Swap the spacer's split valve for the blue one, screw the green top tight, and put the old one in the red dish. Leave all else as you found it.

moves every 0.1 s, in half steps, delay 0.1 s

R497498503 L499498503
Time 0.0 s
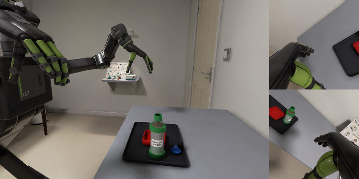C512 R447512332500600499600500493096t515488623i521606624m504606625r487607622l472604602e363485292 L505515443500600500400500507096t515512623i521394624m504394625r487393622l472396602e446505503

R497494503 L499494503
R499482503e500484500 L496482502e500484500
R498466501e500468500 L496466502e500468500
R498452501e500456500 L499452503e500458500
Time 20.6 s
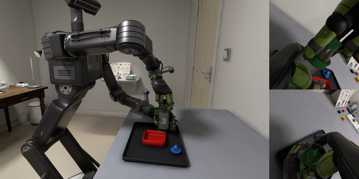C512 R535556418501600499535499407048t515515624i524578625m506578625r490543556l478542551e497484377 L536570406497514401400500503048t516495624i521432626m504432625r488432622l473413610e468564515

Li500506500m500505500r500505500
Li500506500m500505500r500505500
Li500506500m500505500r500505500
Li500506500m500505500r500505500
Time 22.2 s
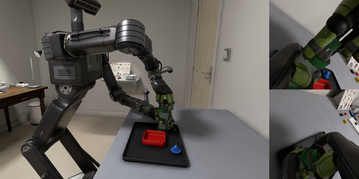C512 R535556418501600498546498411048t519515624i523578625m506578625r490543556l478542551e496483374 L537570406498514401400500503002t516469621i520452623m504454621r488452622l473413610e467565514

R497498504503446501500t497535491 Ll500501500
R497498504503432501500e475484452
R496498502500414500500t493534491
R496498502500402500500e455480431
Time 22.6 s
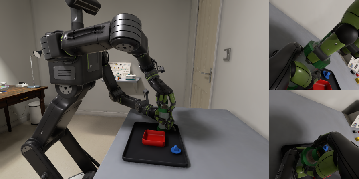C512 R535556417501600499573499432048t522515624i522579625m506577625r490543556l478542551e492481368 L537570406498514401400501502002t516469621i520452623m504454621r488452622l473413609e467565514

R498498501500396500500
R497498499500396500500e444486430
R496498497500400500500
R496500497500404500500e460480462 Lt500492499l500501500
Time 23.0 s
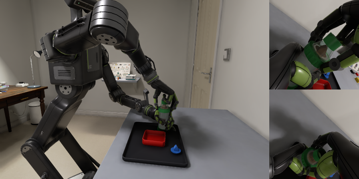C512 R535556417500600499600500500048t515515624i524578625m506578625r490543556l478542551e482477353 L536570405497514401400501503002t516469621i520452623m504454621r488452622l473413610e467565514

R497500499500422500500
R498500501500446500500e494464505
R496500502500456500500
R496500500500458500500
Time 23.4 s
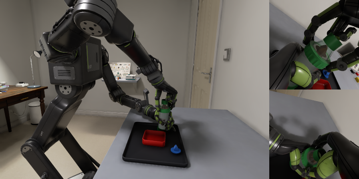C512 R535556417501600498582500557048t515515624i524578625m506578625r490543556l478542551e477470350 L536570405497515401400500503002t516470622i520452623m504454621r488452622l473414610e467565514

R497500499500458500500e499500498
R499500498498458501500e496544479
R498500496499454503500
R496500497501452502500
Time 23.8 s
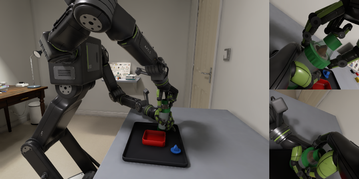C512 R535556417501600498560501580048t515515624i524578625m506578625r490543556l478542551e476476347 L536570405497515401400500503002t516470622i520452623m504454621r488452622l473414610e467565514

R496500497500452500500 Lt499491498l500501500
R497500499500442500500
R499500498499426503500
R499500498498412501500e541540540
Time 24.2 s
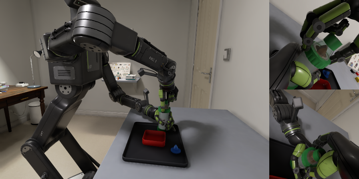C512 R535556417501600499524501597048t515515624i524578625m506579625r490543556l478542551e478488347 L536570405497515401400500503001t515469621i520452623m504454621r488452622l473415610e467565514

R499500498500404500500
R500500500500398500500
R500500500500398500500e559516584
R500500500498398501500t503535491
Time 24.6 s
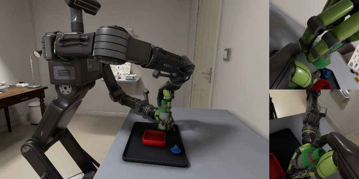C512 R535556417501600500462501593048t514515624i524578625m506579625r490543556l478542551e486493357 L536570405497515401400500503001t515469621i520452623m504454621r488452622l472415610e467565514

R501500502498398501500
R499500503500398500500e542502595
R499500503499398498500
R499500503497410499500
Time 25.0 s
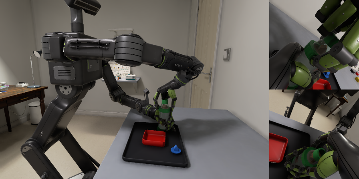C512 R536556417500600500409500541048t515515624i524578625m506579625r490543556l478542551e497494376 L536570405497515401400500503001t515469621i520452623m504454621r488452622l472415610e467565514

R499498503498448501500
hold
hold
R497500499t502532492i498482496m500483495
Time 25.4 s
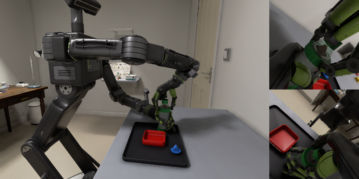C512 R536556417500600499400500500048t515515624i524578625m506578625r490543556l478542551e499494384 L536570405497514401400500503001t515469621i520452623m504454621r488452622l472415610e467565514

Rt501515498i499492499m500492498
Rt500499500i500501500m500501500
R500500500500508500500t500498500i500503500m500503500
R499500498499544498500t500496500i500504500m500504500e494498476
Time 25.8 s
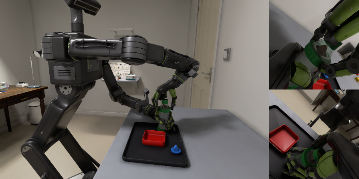C512 R536556417500600499400500500050t515514624i524579625m506579625r490543556l478542551e499494384 L536570405497514401400500503001t515469621i520452623m504454621r488452622l472415610e467565514

R496500497497582499500t500488500i500511500m500511500r500499502l500499501
R496498497500598500500t500491500i500511500r500498506l501498505
R496498497500602500500t500495500i500505500m500504500r500498504l501499504e465500415
R496496497500604500500t500501500i500499500r500497504l501498504
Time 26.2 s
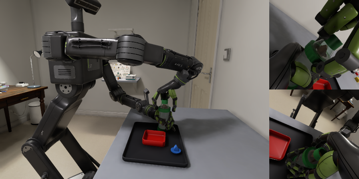C512 R536557417501600498413501549070t515504625i524590625m506590626r490542558l478540552e496494374 L536570405497514401400500503001t515469621i520452623m504454621r488452622l472415610e467564514

R497496499500606500500m500498500r500498504l500499504e445488407
R496496500499606498500 Le505502502
R496496500499602498500l500501503
R496494502501594497500r500500502l501500502
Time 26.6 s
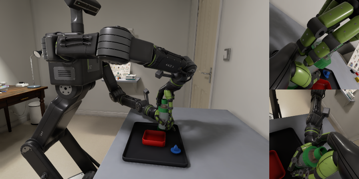C512 R535557416500600498474502597069t515505625i524589625m506589626r490539564l478539558e485491355 L536570405497515401400500503001t515469621i520452623m504454621r488452622l472415610e467565515

R497500504502586499500
R498496505501574497500r500501501e477454482
R498496505499558498500r500501501e491440500
R497498504500546500500e499438512
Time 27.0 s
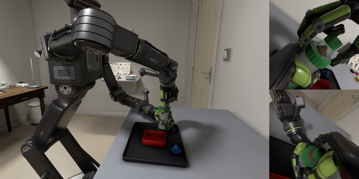C512 R535557416501600498538501592069t515505625i524589625m506589626r490540565l479539560e476483346 L536569405497515401400500503001t514469621i520452623m504454621r488452622l472415610e468564515

R499498503500544500500
R499498503500544500500e502452517
R497498504500542500500e504478512
R496498502500544500500
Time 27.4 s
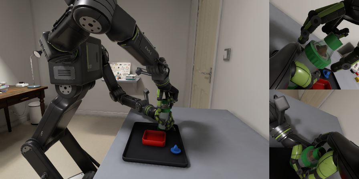C512 R535556416501600498567501574069t515505625i524589625m506589626r490540566l479539560e476471349 L536570405497515401400500503001t514469621i520452623m504454621r488452622l472415610e468564515

R498496501500546500500
R501498502499546498500
R501498502499548498500
R499498503502566499500 Lt499493499i500513494
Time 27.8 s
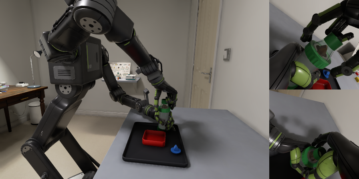C512 R535556417501600498589500545069t515505625i524589625m506589626r490540566l479539560e477474349 L536569405497515401400500503001t514469621i520452623m504454621r488452622l472415610e468564515

R498496505502588499500e535520534
R498496505499600498500
R499496507499604498500e557510572
R498500505500606500500
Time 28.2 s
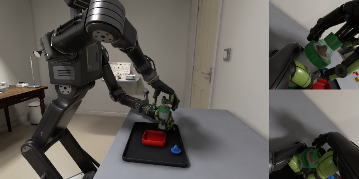C512 R535556417501600499598499480069t515505625i524589625m506589626r490540566l479539560e486478359 L536569405497515401400500503001t514469621i520453623m504454621r488452622l472415610e468564515

R498500505501606502500e551516582
R497500504499604503500
R497498504499602503500
R497498504498568501500
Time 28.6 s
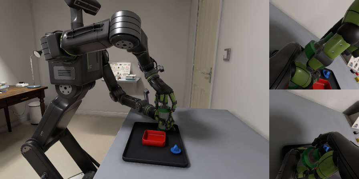C512 R535556418501600499562499422069t515505625i524589625m506589626r490540566l479539560e494481371 L536569405497515401400500503001t514469621i520453623m504454621r488452622l472415610e468564515

R496498502498526501500
hold
R497500499500500500500
hold
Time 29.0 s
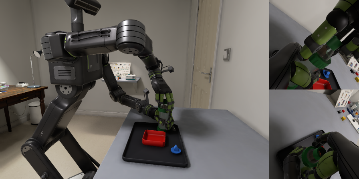C512 R535556418501600499536499407069t515505625i524589625m506589626r490540566l479539560e497484377 L536570405497514401400500503001t514469621i520453623m504454621r488452622l472415610e468564515

Rt500503500i500497500m500496500
R500498500500500500500t500504500i500495500m500495500
R503498496500502500500t500504500m500495500
Rt500504500i500495500m500495500
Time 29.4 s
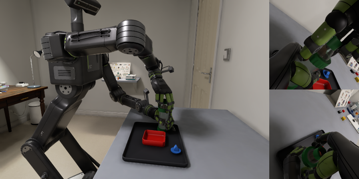C512 R535556418501600499536498407062t515508625i524585625m506585626r490540566l479539560e497484377 L536570405497514401400500503001t514469621i520453623m504454621r488452622l472415610e468564515

R499498498t500504500i500495500m500495500
Rt500504500i500495500m500495500
Rt500504500i500495500m500495500
Rt500499500i500495500m500499500
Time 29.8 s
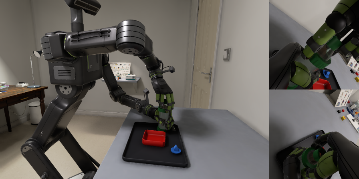C512 R536556417501600499535499406052t515512625i524579626m506579626r490540566l479539560e497484377 L536570405497514401400500503001t514469621i520453623m504454621r488452622l472415610e468564515

Rt500503500i500498500m500498499
Rt501517498i499493499m500492498r500500498l500501498
R498498501500496500500t502530494i498487498m500486496r500500497l500500497 Lt501492499
R498496501500464500500t503535491i498484497m500483495l501500497e491482482
R500496500500424500500r500500497l501500497
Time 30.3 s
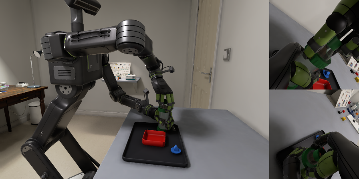C512 R536556417501600499545499411049t516514624i524578625m506578625r490540563l479539557e496482375 L536570405497514401400500503002t514470621i520453623m504454621r488452622l472415610e468565515

R499496498500402500500t502535491i498481496m500481495r500500497e467472436
R499496498502396499500r500500497l500500498
R500496500502396499500r500500497l500500498e451484422
R500496500500396500500
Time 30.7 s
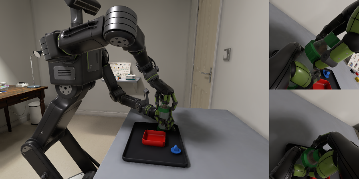C512 R536556417500600499591499458048t516514625i524577625m506578625r490540560l479539555e490479364 L536570405497515401400500503002t514470622i520453623m504454621r488452622l472415610e468564515

R500498500499396498500r500501497l500501498e445488434
R500498500500398500500
R500498500500416500500
R500498500502440499500r499501499l500501499e485474492
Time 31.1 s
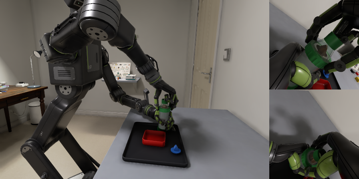C512 R535556417500600498595500533048t516514625i524577625m506577625r491541557l479540553e479475350 L536570405497515401400500503002t514470622i520453623m504454621r488452622l472415610e468565515

R500498500501452502500
R499500503501456502500e503456519
R499498503500458500500t501536490r500501499l500501499e504468516
R500498500498458501500e502506499 Lt500491498i500511495
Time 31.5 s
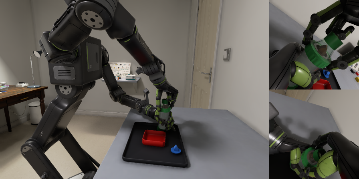C512 R535556417501600499574500567048t516514625i524577625m506578625r490542557l478541552e477467352 L536570405497515401400500503002t514470622i520453623m504454621r488452622l472415610e468564514

R500498500498460501500
R497498499500460500500e493570470
R497498499500460500500
R497498499500460500500
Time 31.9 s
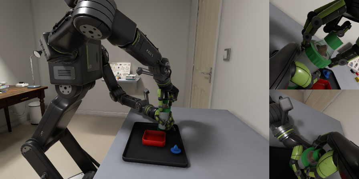C512 R535556417501600499554501584048t516514625i524577625m506578625r490542556l478542551e476475348 L536570405497515401400500503000t515469621i520453622m504454621r488452622l472415610e468564515

R497498499498448501500
R498498501498428501500
R498498501501414502500
R497498499501406502500e546536550
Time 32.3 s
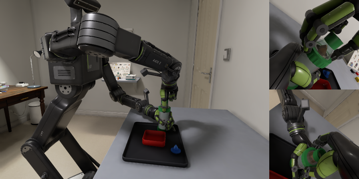C512 R535556417501600499503501600048t516514625i524577625m506578625r490542556l478542551e480490349 L536570405497515401400500503000t515469621i520453622m504454621r488452622l472415610e468564514

R498498501500398500500t500535490r500501500
R498498501500394500500e558518582
R496498502498394501500
R496498502497396499500e552502597
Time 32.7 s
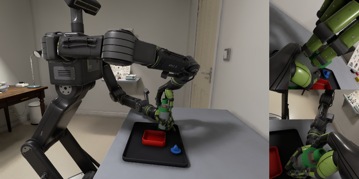C512 R535556417500600500433500574048t515514624i524577625m506578625r490543556l478542551e492494365 L536570405497515401400500503000t515469621i520453622m504454621r488452622l472415610e468565514

R498498501499396498500
R498498501497394499500 L498498501
R496498502498408501500e524496573
R496498502498446501500
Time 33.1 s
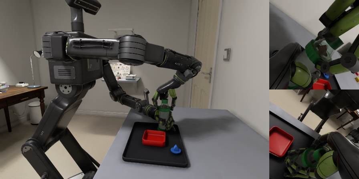C512 R536556417500600500401500516048t514514624i524577625m506578625r490543556l478542551e498494379 L536570405497515401400500503000t514469621i520453622m504454621r488452622l472415610e468564515

hold
hold
hold
Rt501524495i499488498m500488497
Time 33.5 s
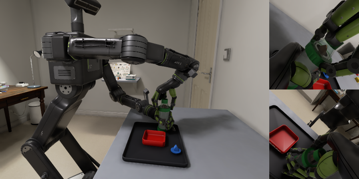C512 R535556417500600500400500501048t514514624i524577625m506578625r490543556l478542551e499493384 L536570405497514401400500503000t514469621i520453622m504454621r488452622l472415610e467564515

Rt500506500i500497500m500497500
Rt500499500i500502500m500501500
R498498501499508498500t500497500i500504500m500504500
R498498501499544498500t500494500i499507500m500507500r500500501l500500501
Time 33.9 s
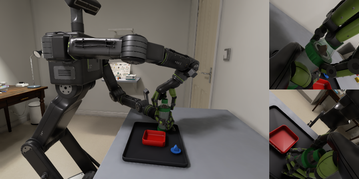C512 R535556417500600499400500501052t515512624i525578626m506579626r490543556l478542551e499493384 L536570405497514401400500503000t514469621i520453622m504454621r488452622l472415610e467564514

R497498499500582500500t500490500i499512500m500512500r500497503l501498503e483504446
R498498496498600501500t500493500i499508500m500507500r500497504l500499503
R498498496498604501500t500498500i500503500r500500505l501498505
R497498499500604500500r500500504l500499503e453494409
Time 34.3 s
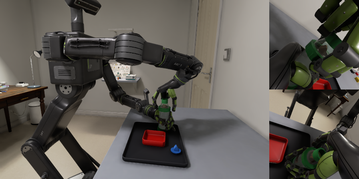C512 R535556417500600498419501558071t514503624i524589626m506589626r490540560l478540554e496494373 L536569405497514401400500503000t514469621i520453622m504454621r488452622l472415610e468564514

R498496501499604498500t501502500m500499500
R500496500499606498500r500500502l500500502
R500498500499604498500r500500502e443478428 Le502502499
R498498501501596497500r500500502
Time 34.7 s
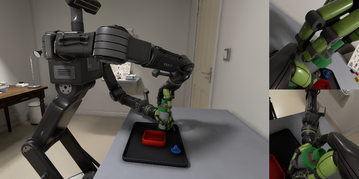C512 R535556417500600498484502599069t515505624i524589626m506589626r490541563l478539557e485492355 L536569405497515401400500503000t514469621i520453622m504454621r488452622l472415610e468563514

R499498503501586497500r500500502l501500502e464458465
R499498503500574500500
R499496503500558500500r500500501e491444500
R500498504499548498500
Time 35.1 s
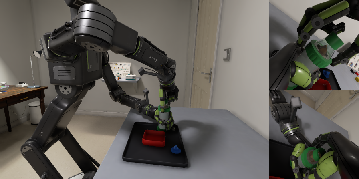C512 R535556417500600498543502590068t515505624i524588626m506589626r490541566l479539559e476483346 L536569405497515401400500503000t514469621i520453622m504454621r488452622l472415610e468564515

R499498503499546498500
R496498502500544500500e503454519
R497496504500544500500e501472511
R499498503500546500500
